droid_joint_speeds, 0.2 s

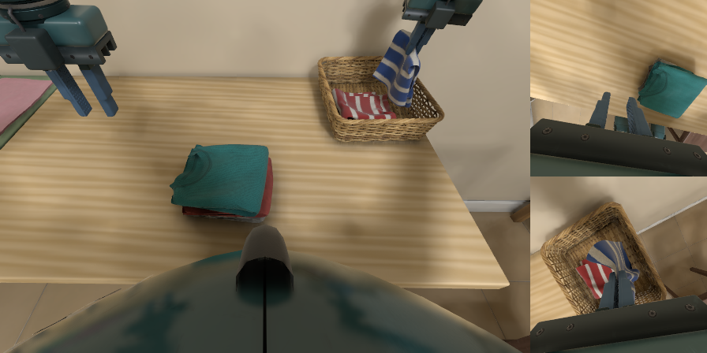R joints 99 35 -87 54 -97 86 -146, 654 -321 173, 27 -6 -96, -25 -97 -1, 3. L joints 103 55 -81 110 -76 107 -123, 408 245 203, -1 2 -100, 1 -100 -2, 29. Torso joints 303. Base. Head 0 52. Camera 105 0 424, 62 0 -79, 0 -100 0

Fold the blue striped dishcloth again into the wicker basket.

[-0.02, 0.01, -0.01, 0.02, -0.04, 0.02, 0.49, 1.00, 0.00, 0.00, 0.00, 0.00, 0.00, 0.00, 0.00, 0.74, 0.000, 0.000, 0.000, 0.00, 0.00, 0.00]
